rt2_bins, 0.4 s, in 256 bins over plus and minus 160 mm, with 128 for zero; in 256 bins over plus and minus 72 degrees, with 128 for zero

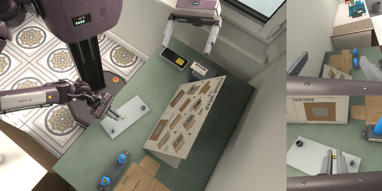R 391 -50 110, 61 41 -68, 56 -83 0, 7. L 439 141 567, 58 -69 -42, -81 -43 -41, 110. Base. Camera 635 -167 974, -29 30 -91, 53 84 10

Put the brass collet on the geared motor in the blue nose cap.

0 204 95 163 128 128 105 245 129 128 128 128 128 128 0 128 128 128
